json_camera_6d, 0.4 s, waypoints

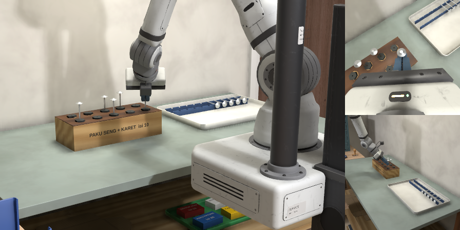R -81 -55 1708, -5 50 87, 100 -1 6, 2. Base. Camera 506, 0 -97 -26
{"arm": {"position": [-0.081, -0.055, 1.708], "rotation": [-0.043, -0.866, 0.498, 0.998, -0.014, 0.062], "gripper": 0.002}, "base": [0.000, 0.000, 0.000]}

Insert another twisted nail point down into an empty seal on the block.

{"arm": {"position": [-0.081, -0.060, 1.706], "rotation": [-0.045, -0.859, 0.510, 0.998, -0.016, 0.062], "gripper": 0.000}, "base": [0.000, 0.000, 0.000]}
